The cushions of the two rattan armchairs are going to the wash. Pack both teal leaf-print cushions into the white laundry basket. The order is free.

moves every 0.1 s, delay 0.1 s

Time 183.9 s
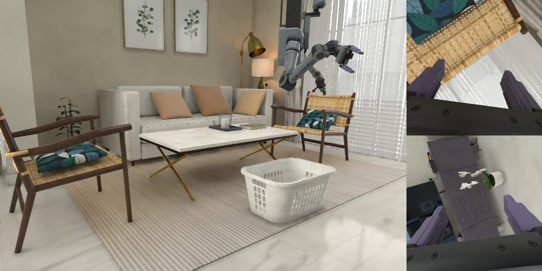C511 R699473637522546414489589544094e642498738 L819519999547543577466429561094e733426975

B502498476
hold
hold
hold
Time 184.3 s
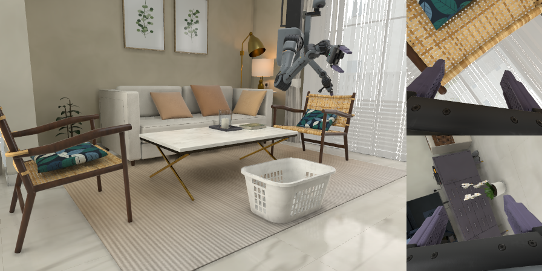C511 R687473635517546413491589545094e635498740 L829519993552543574470429563094e745426969

hold
hold
hold
hold
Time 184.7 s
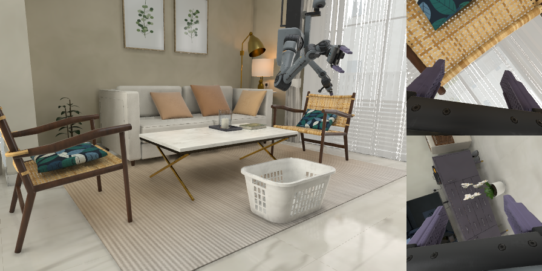C511 R687473636517546413491589545094e635498740 L829519994552543574470429563094e744426969

hold
hold
R500503500e500503500 L500503500e500503500
R500508500e500508500 L500508500e500508500
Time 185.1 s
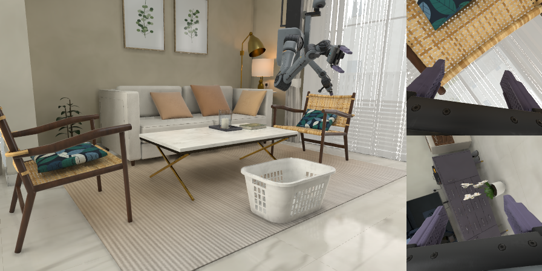C511 R687473636517546413491589545094e635498740 L829519994552543574470429563094e744426969

R500512500e501513500 L500512500e500513500
R500516500e501517500 L500516500e499517500
R500521500e498519500 L500520500e501520500
R500524500e494519501 L500524500e503521499
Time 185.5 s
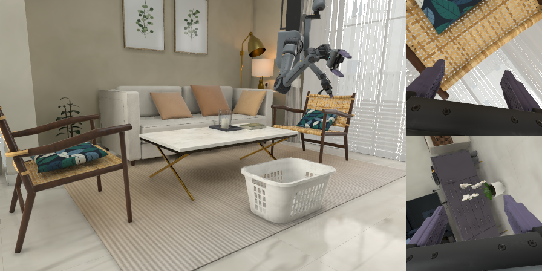C511 R687479636517546413491589545094e635504740 L829525994552543574470429563094e745431969

R500524500e493518501 L500525500e503522499
R500522500e495519501 L500523500e502521499
R500521500e499520500 L500520499e500520500
R500520500e501521500 L500519500e499520500
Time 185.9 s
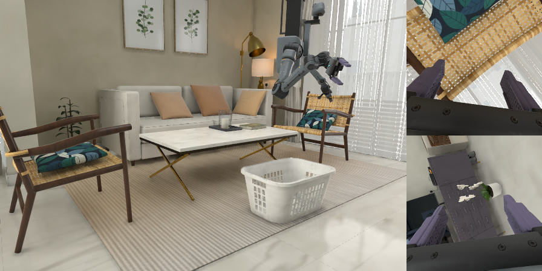C511 R687490636516546413491589545094e632512741 L829536994552543574470429563094e746441969

R500520500e501521500 L500520500e500520500
R500520500e500520500 L500521500e500521500
R500519500e501520500 L500520500e499520500
R500520500e499519500 L500520500e500519500
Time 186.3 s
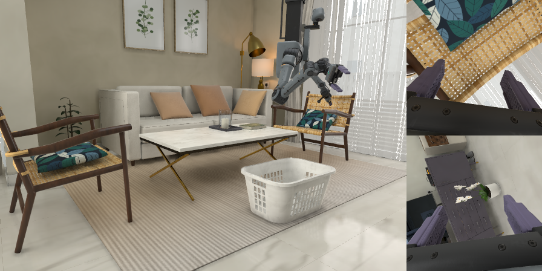C511 R687499636517546413491589545094e632521741 L829545994552543574470429563094e746450969

R500520500e500520500 L500519500e500519500
R500520500e500520500 L500520500e500520500
R500519500e501520500 L500519500e500520500
R500520500e500520500 L501520499e500520500
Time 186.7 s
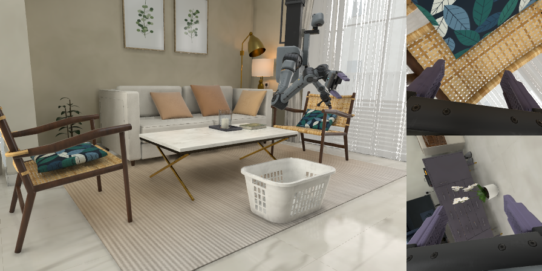C511 R687508636517546413491589545094e632530741 L829554994552543574470429563094e746459969

R500519500e502520500 L500519500e499520500
R500519500e501520500 L500519500e499519500
R500519500e500519500 L500519500e500519500
R500519500e499519500 L500519500e500519500
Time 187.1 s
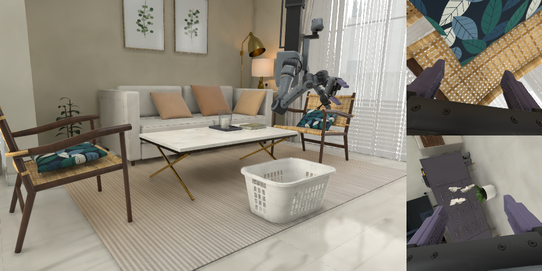C511 R687517636517546413491589545094e632539741 L829563994552543574470429563094e746468969

R500519500e501519499 L500519500e499519500
R500520500e500520500 L500520500e500520500
R500519500e501520500 L500519500e500519500
R500519500e501520500 L500519500e500519500
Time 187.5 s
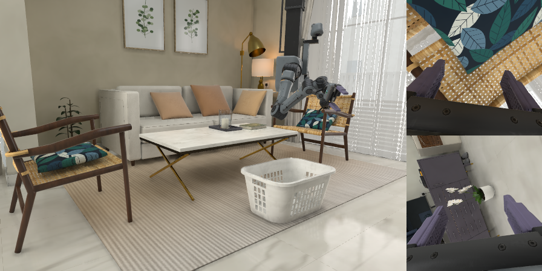C511 R687526636517546413491589545094e632548741 L829571994552543574470429563094e746477969

R500519500e501520499 L500519500e499520500
R500517500e506522499 L500517500e497519501
R500512500e510521498 L500512500e495516502
R500508500e506513498 L500507500e497510501
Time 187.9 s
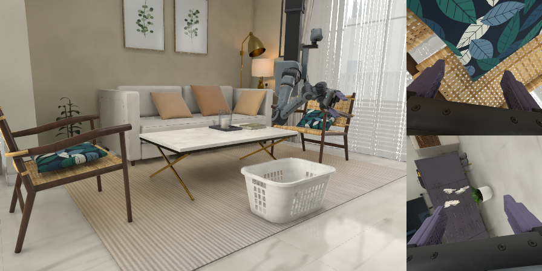C511 R687533636517546413491589545094e633557740 L829579994552543574470429563094e745485969

Re501504500
hold
hold
hold
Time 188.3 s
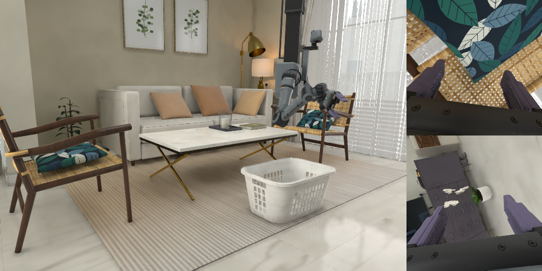C511 R687535636517546413491589545094e635560740 L829580994552543574470429563094e744488969

hold
L507508507504501500500
L515514513508502499500
L523515508511502495500
L528513500513501492500
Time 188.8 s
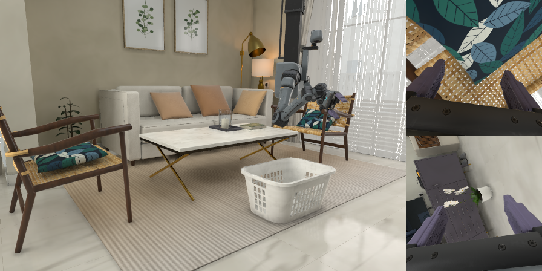C511 R687535636516546413491589545094e635560740 L832584997553538575470425559094e750490967

L529514495514500491500
L529514495514500490500
L525513500514500490500
L520511507514499490500
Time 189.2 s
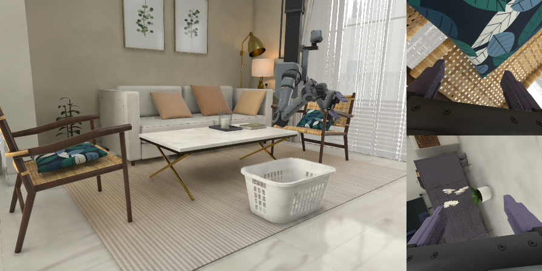C511 R687535636516546413491589545094e635560740 L845590996558515580460419543094e767504956

L510508516511494493500
L500505525506488497500
L494502529504486499500
L491501528503487499500
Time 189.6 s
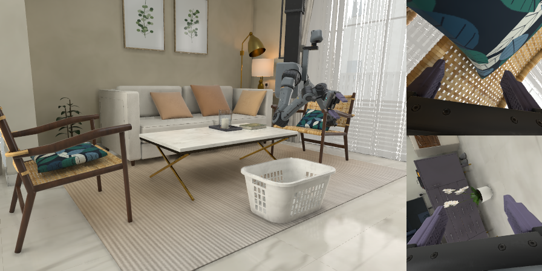C511 R687535636516546413491589545094e635560740 L850593999550495586448418526094e773521944

L490501526502489499500
L490501523502490500500
L492501518502492500500
L493500513501494500500
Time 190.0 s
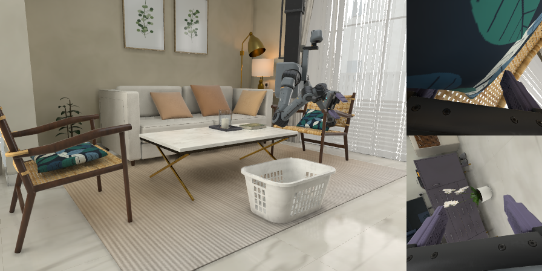C511 R687535636517546413491589545094e635560740 L846593999535491593444418513094e773532936

L495500507500496500500
hold
hold
L499499502500500500460
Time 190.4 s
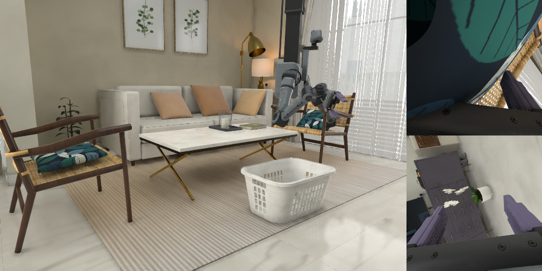C511 R687535635517546413491589545094e635560740 L845594999529490595443418509094e772538930

L499500501500500500460
L500500501501500500460
L500500500
hold
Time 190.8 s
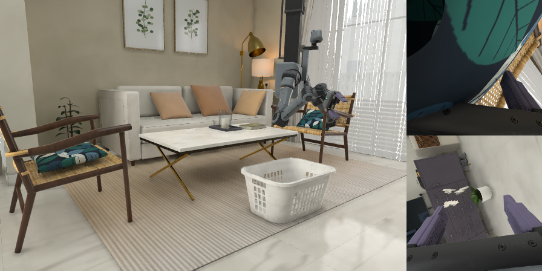C511 R687535636517546413491589545094e635560740 L844594999529490595443418508094e772539929

L500500500500501500490
L501501500499501500490
L501501501499500500490
L501501500500500500490
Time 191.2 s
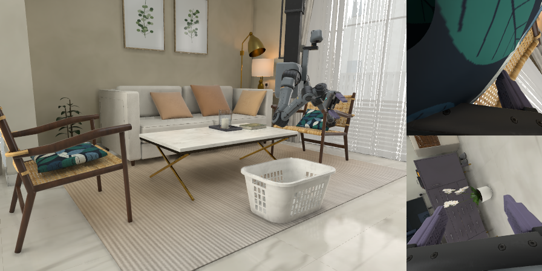C511 R687535636517546413491589545094e635560740 L844593999529489595443418508083e772538930

L501501500500501500490
L501501500499501500490
L501501500499500500490
L501500501500500500490
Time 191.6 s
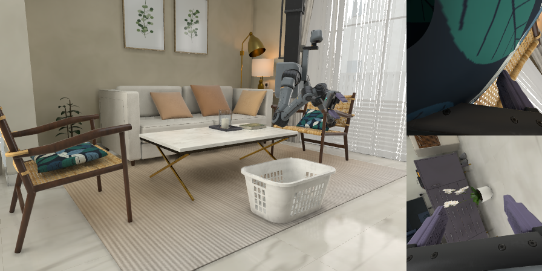C511 R687535636517546413491589545094e635560740 L844593999529489595443418508080e772539929

L501501500500501500490
hold
L501501501499501500490
L501501500499501500490
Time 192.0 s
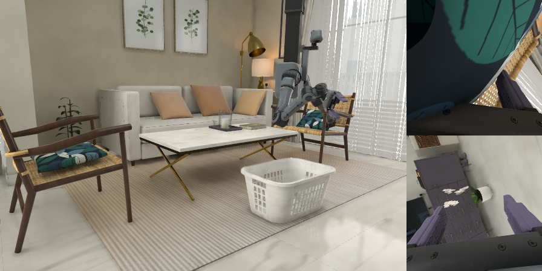C511 R687535636517546413491589545094e635560740 L844593999529489595443418508078e772539928

L501500500500500500490
L501501500
hold
L501501500499501500500
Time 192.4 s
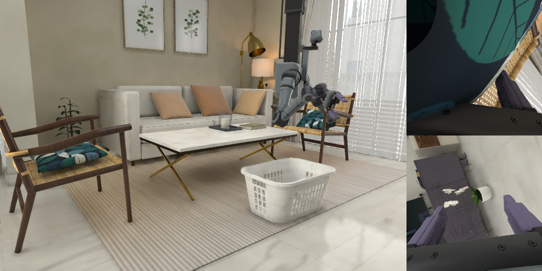C511 R687535636517546413491589545094e635560740 L844593999528489595443418507076e772540928

hold
hold
hold
L501494501497501498500
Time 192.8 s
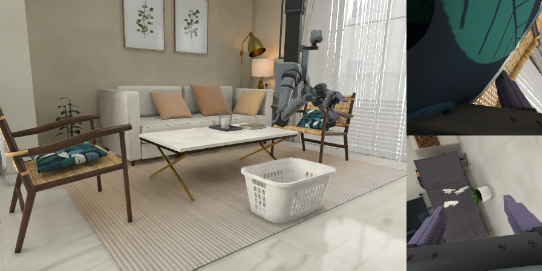C511 R687535636517546413491589545094e635560740 L844593999528489595443418508076e772539929

L500486502494501496500
L500479504493500496500
L499469505491500494500
R501500500 L497461503488500492500
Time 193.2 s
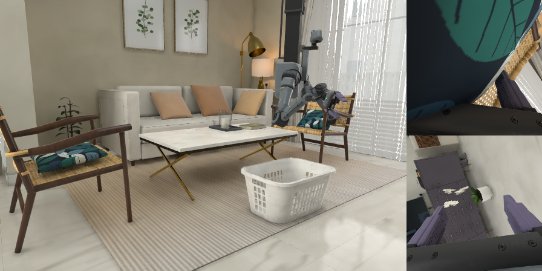C511 R687535636517546413491589545094e635560740 L844589999529495596440421514076e773525941

L496458502486501492500
L495458500485501493500
L494457498484501494500
L495457497484501495500
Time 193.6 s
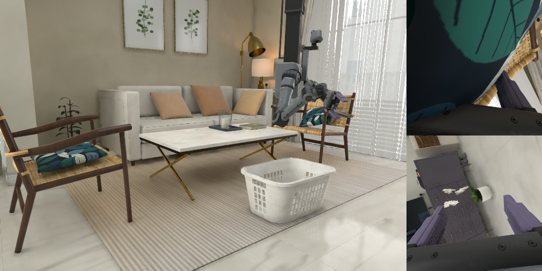C511 R687535636517546413491589545094e635560740 L842572999530513595432433530076e764502958

L495457496484501495500
L494456495483501496490
L491455495483503497500
L490455494484504498500e461469511
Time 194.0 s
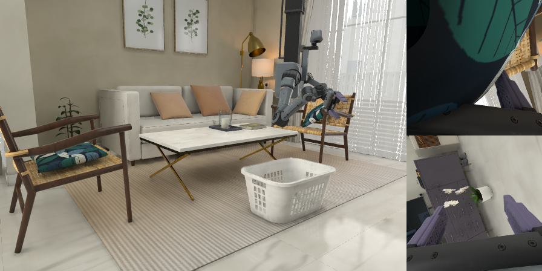C511 R687535636517546413491589545094e635560740 L839554999533535587428449548075e752483966

L489454493484505499500
L489454492484505499490
L489453491484505499490
L490453490483505500490
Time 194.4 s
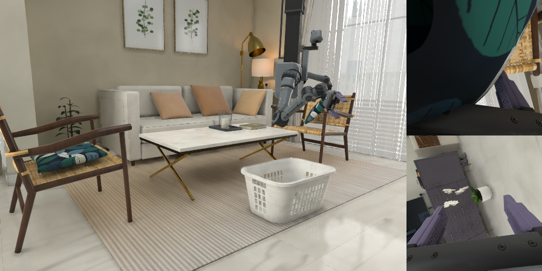C511 R687535636517546413491589545094e635560740 L835534999541555573431466564072e735471970

L491452489484506500490
L491451487487507501490
L491451485488507502500e490484496
L492451483488508503500e493471491
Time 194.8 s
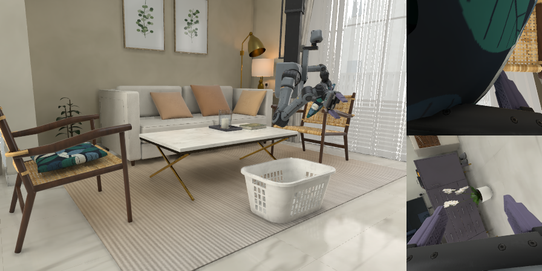C511 R687535636517546413491589545094e635560740 L830514999546571553438483577070e725466971

L493450482489508503500e494459485
L493449482489508502500e495454480
L495455483490508502500e498463481
L496463486493507502500e502476486
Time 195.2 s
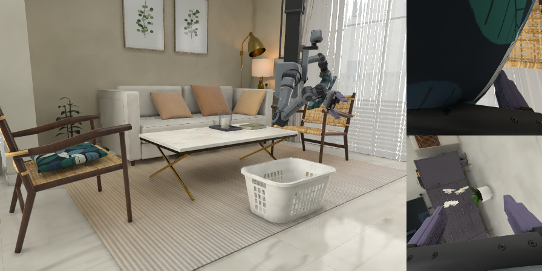C511 R687535636517546413491589545094e634560740 L827493999548581534448495585070e722450965

L497476492496504501500
hold
L500498500
hold
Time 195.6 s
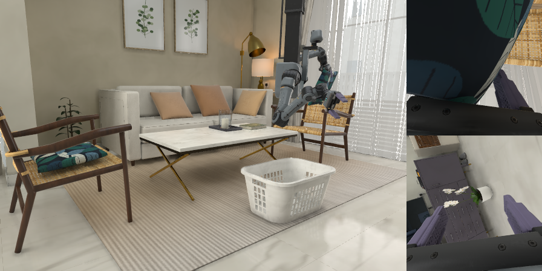C511 R687535636517546413491589545094e635560740 L825483995549584525454501589070e722444961

hold
hold
hold
L500498501
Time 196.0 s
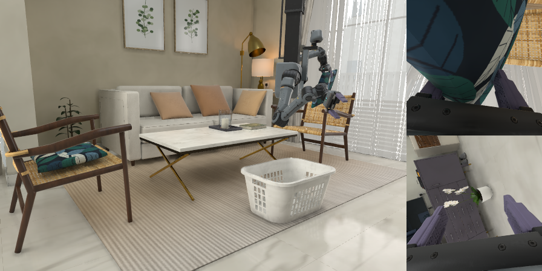C511 R687535636517546413491589545094e635560740 L825483995549584525454500589069e722444961

hold
L500499501
hold
hold
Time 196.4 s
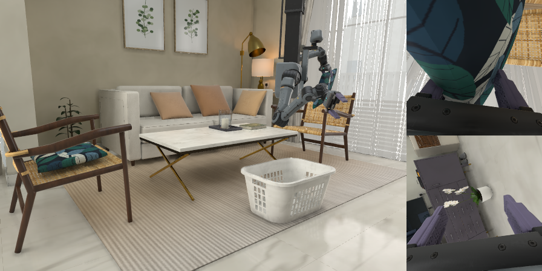C511 R687535636517546413491589545094e635560740 L825483995549584525454500589069e722444961

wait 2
B500499500
B498495499
B496487498
B494479497
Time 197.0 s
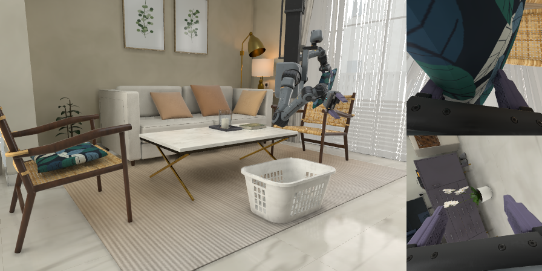C511 R687535635516546413492589545094e634560739 L825483994549583525454500589069e722444960

B492471495
B490463494
B488457493
B486451492
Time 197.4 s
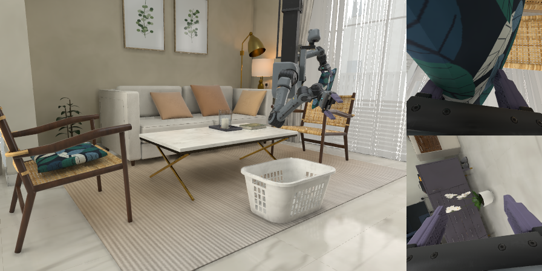C511 R675535626515546412492589545094e624560731 L818483983549584524455500590069e715444950

B484447492
B483443491
B482439490
B482436490
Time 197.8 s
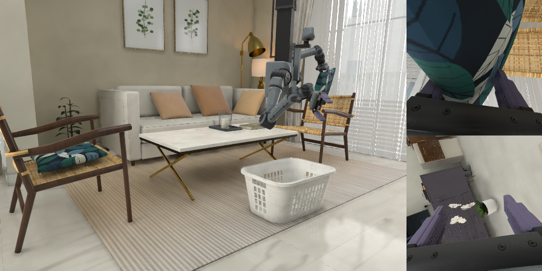C511 R652535608513546412493589545094e604560714 L805483961550584523458500591069e700444932

B482435490
B481435489
B481436489
B481437490
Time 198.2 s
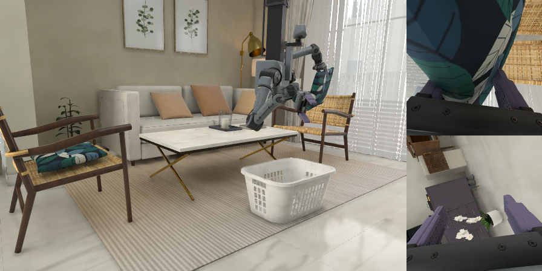C511 R623535587510546412495589545094e579560695 L788483935551584521461501592069e683444909

B482439490
B484443491
B485447492
B486453492
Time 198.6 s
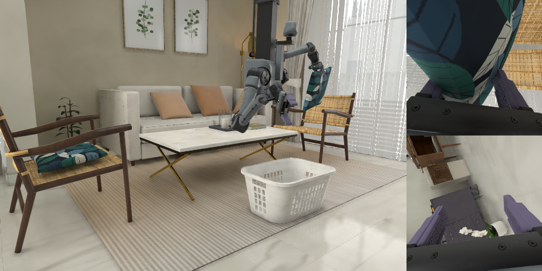C511 R595535568507546411496589546094e555560678 L770483911551584520464500593069e665444888

B488459493
B490465494
B492472496
B495480497
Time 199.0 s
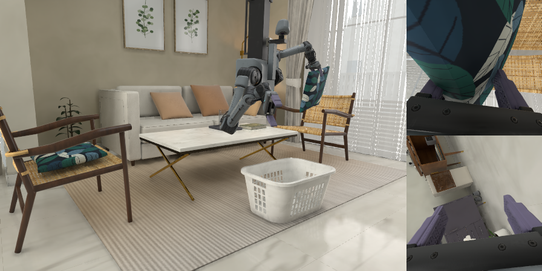C511 R576535556505546411497589546094e538560666 L758483895552584518466500594069e652444874

B497488498
hold
hold
hold
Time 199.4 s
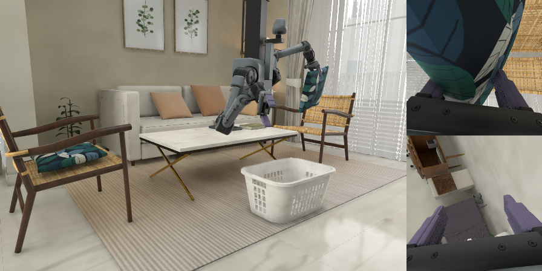C511 R570534551505546411497589546094e532560662 L754483889552584518466501594069e648444870

hold
hold
hold
hold
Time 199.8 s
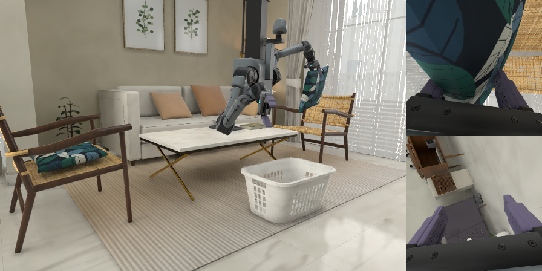C511 R571535552505546411497589546094e532560663 L755483890552584518466500594069e648444870

hold
L501499499500501500500
L501505489499505499500
L502512476498509499500
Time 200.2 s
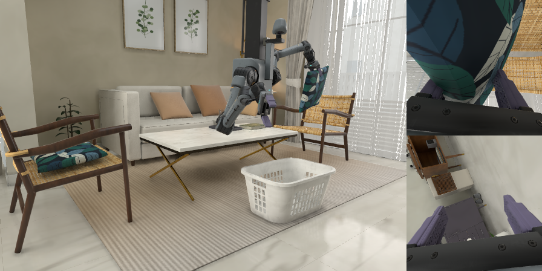C511 R571535552505546411497589546094e532560662 L755483890552584518467501594069e648444870

L503518464496513499500
L504521457495516498500
L504522455495518497500
L503521455495518498500
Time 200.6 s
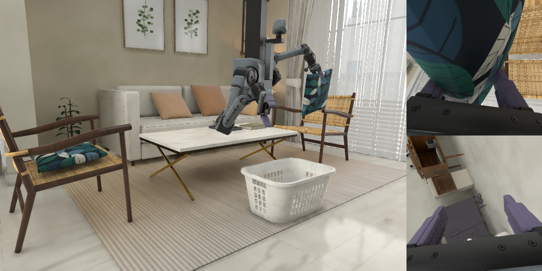C511 R570535552505546411497589546094e532560662 L756491875556583503485506599069e646451875

L501520452493519498500
L500520450492519497500
L498519452493518497490
L496518452494518497500
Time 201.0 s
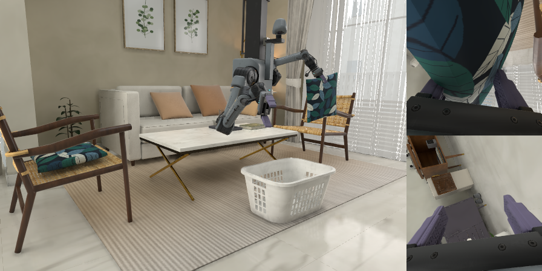C511 R570535552505546411497589546094e532560662 L756500854557580481513514598069e645461879

L494517453494518497500
L494517453495518497500
L492516453495518497500
L490515452494517497490
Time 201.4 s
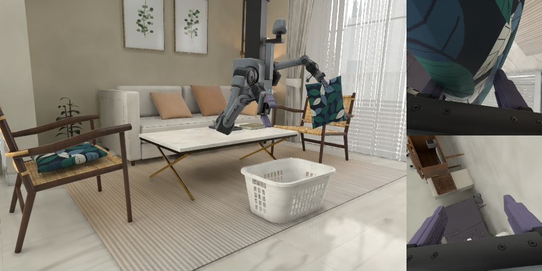C511 R570535552505546411497589546094e532560662 L754509832552575459541521589068e646469881

L488514452494517497490
L486513453494518496490
L484513454494518496500
L483513454494517497500
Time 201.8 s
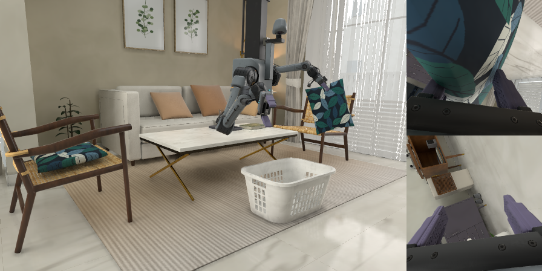C511 R570535552505546411497589546094e532560662 L748516811541569440564525573067e649474882

L482512455494517497500
L481511456494518496500
L479510456494518495500
L477510456494517496500
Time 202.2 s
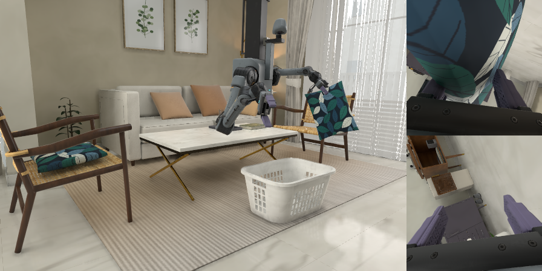C511 R570535552505546411497589546094e532560662 L739521790526561425582527550067e654478881

L476510458494517496500
L475510459494517496500
L473510460495517496500
L472509461495517495500
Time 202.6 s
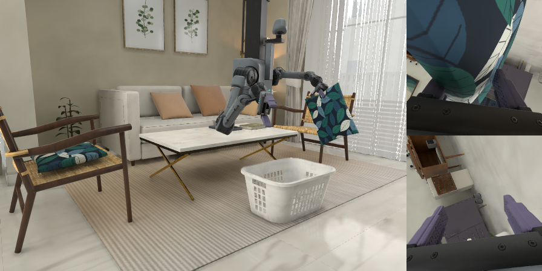C511 R570535552505546411497589546094e532560662 L728526771508553416594524524066e662480879

L471508463494517495500
L470509464494517495500
L470509465494517495500
L469508467494517495500
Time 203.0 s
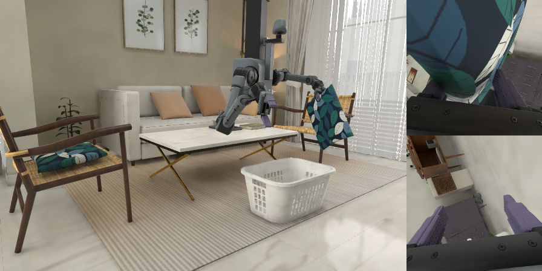C511 R570535552505546411497589546094e532560662 L715531754488546412598518496066e673484874

L468508468495517495500
L467508469495517495500
L467508471495517494500
L467507473494517494500
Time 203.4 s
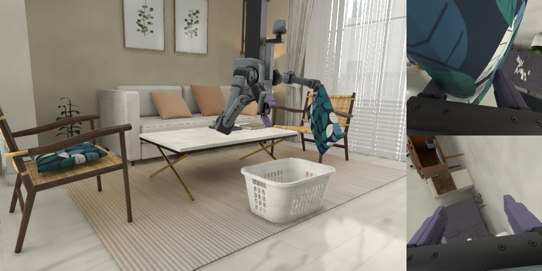C511 R570535552505546411497589546094e532560662 L700535740468541415595509469066e685489867

L467507475494517494500
L467508477495517494500
L467508477495517494500e524512472
L467508478495517494500
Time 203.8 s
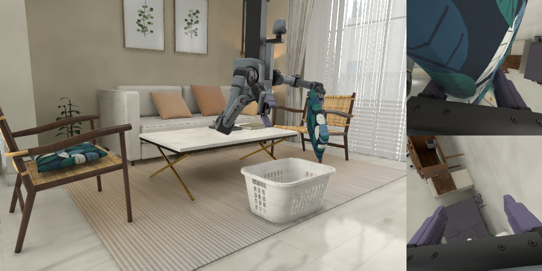C511 R570535552505546411497589546094e532560662 L685539729450539423583498445066e696497856

L468508481495516493500
L469508483496516493500
L470508485496517493500
L471508486495517492500
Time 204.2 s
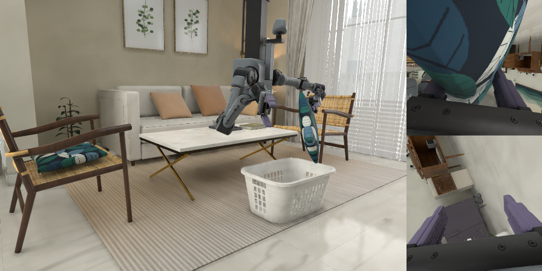C511 R570535552505546411497589546094e532560662 L670543720436540435566486426066e706502842

L472508487495516492500
L472508489496516493500
L474508490496516493500
L476508491495516492500e510498465
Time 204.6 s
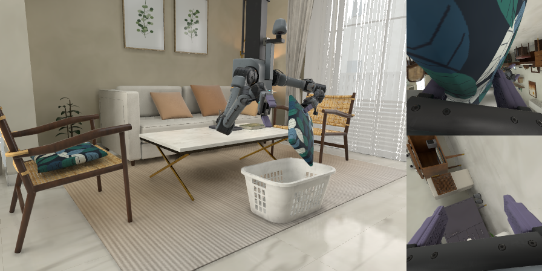C511 R570535552505546411497589546094e532560662 L657547714426545451542474413066e712505826

L477508492495516492500e509495464
L479507493496516492500
L481507494496516492500
L483507495495516492500
